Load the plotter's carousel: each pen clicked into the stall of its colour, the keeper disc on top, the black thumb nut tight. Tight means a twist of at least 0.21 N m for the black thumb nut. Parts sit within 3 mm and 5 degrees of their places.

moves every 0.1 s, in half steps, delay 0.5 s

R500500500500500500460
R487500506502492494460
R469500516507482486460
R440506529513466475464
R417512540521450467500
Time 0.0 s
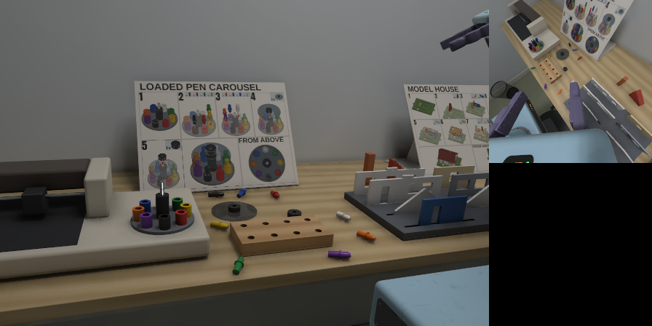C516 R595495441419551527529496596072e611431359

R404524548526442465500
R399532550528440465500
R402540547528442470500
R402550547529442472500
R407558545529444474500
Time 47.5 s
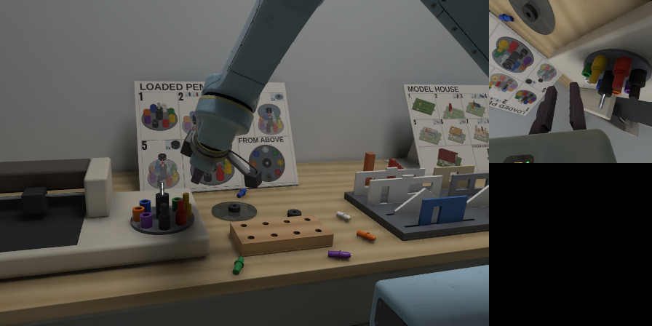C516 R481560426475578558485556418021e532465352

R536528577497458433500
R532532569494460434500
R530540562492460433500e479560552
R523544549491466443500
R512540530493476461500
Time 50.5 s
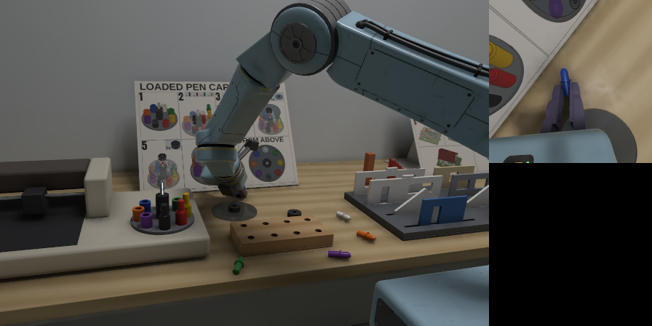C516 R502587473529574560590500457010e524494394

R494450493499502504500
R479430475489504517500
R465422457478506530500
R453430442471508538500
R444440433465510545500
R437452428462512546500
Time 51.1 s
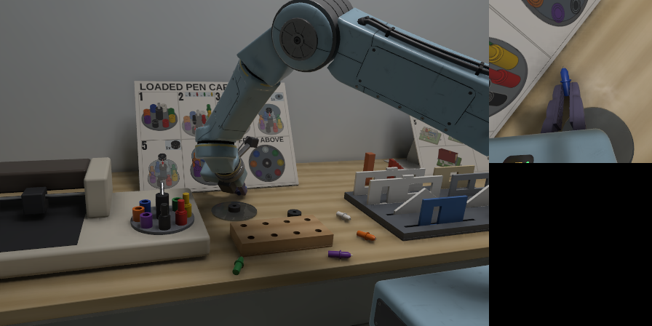C516 R501582472528575560590501457010e526490394

R434458425460514545500
R433468422458512544500
R433472422456512544500
R436476423457514542500
R438480426456514539500
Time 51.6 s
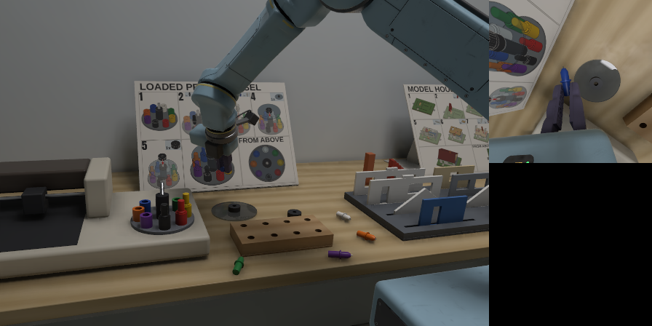C516 R489565457502593536582518447010e541471397

R439484429453512540500
R442490432454510539500
R446494438453510536500
R452498444453510534500
R461506454452510532500
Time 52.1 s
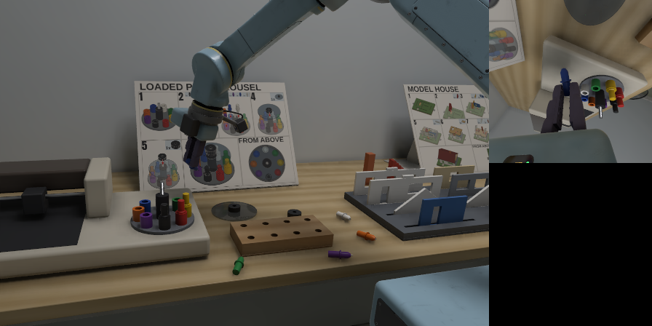C516 R471557436467594500566523429010e552467406

R469512463455508530500
R482518480468504522500
R492522493480502514500
R497514497
R498508499497502501500
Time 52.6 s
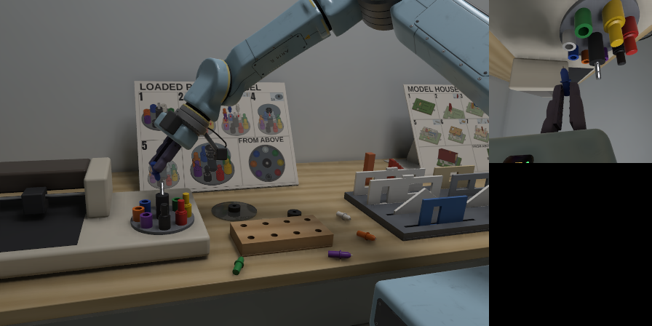C516 R458556420439572468554508416010e559479423

R500502500
hold
R502502501
R502512501
R504524501
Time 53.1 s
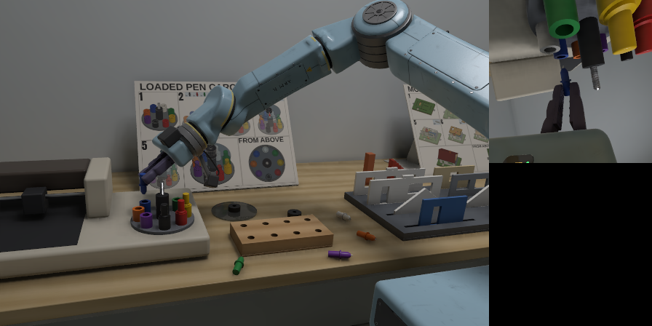C516 R455560417430559459551500414010e563491433

R502528501498500499500
R501526498
R500526500
R502524501
R500520500
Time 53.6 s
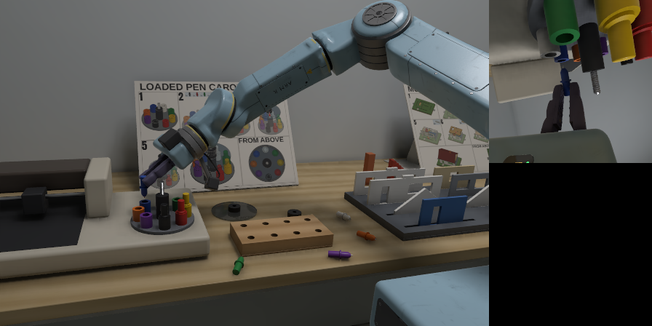C516 R456563418430559459551500414010e563493434

R500518500
R500520500
R502516501
R502506501
R503498499e493482489
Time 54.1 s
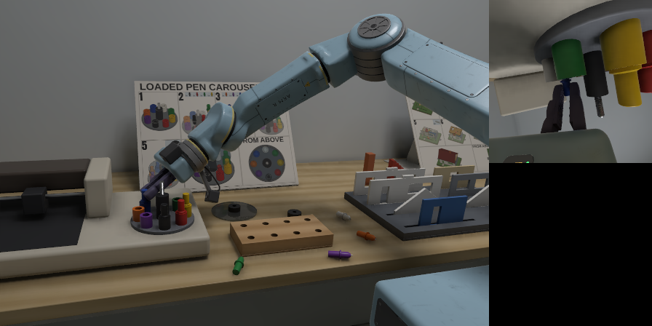C516 R456568417430558459551500414010e562498436

R501494498e493484489
hold
hold
hold
R502494501500500500510
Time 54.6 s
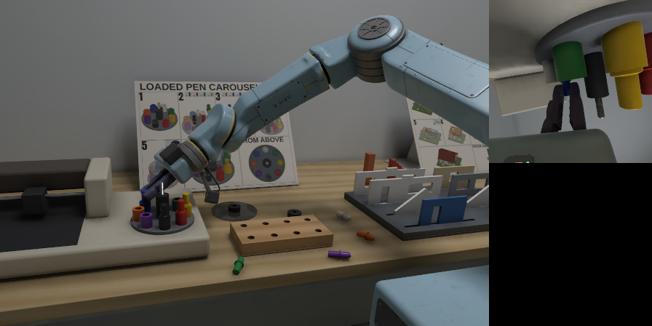C516 R456568417430558459551500414010e562497435

R502494501500500500508
hold
hold
R503500499
R503498497
R507486498
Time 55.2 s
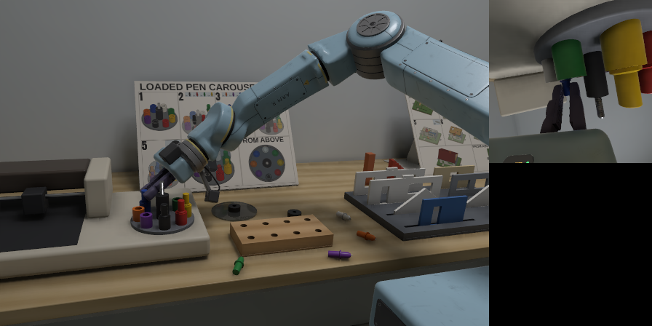C516 R456567417430559459551500414019e562496434

R512470502
R524460509496502494500
R544462518487506483500
R567472527479510469503
R586486532472516456500
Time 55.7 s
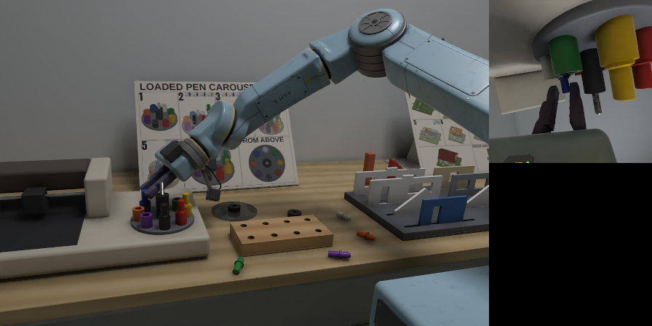C516 R457566417430559459551500414018e563495434

R596496535469520450500
R601502537471522447500
R605504538471522445500
R603506538474522444500
R603510540476524444500
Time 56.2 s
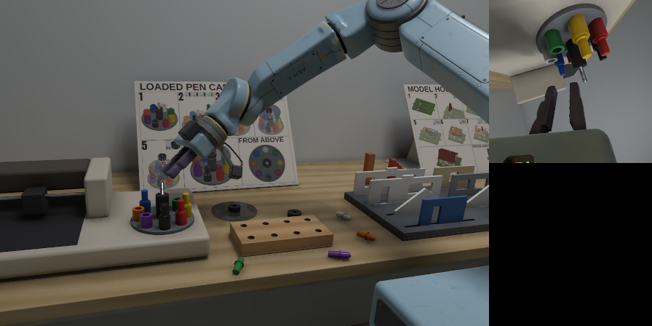C516 R471558423440566455541477412021e569480430

R605512538478526443500
R605514538481524442500
R603518538483524441500
R603522538484526439500
R603524538487528438500
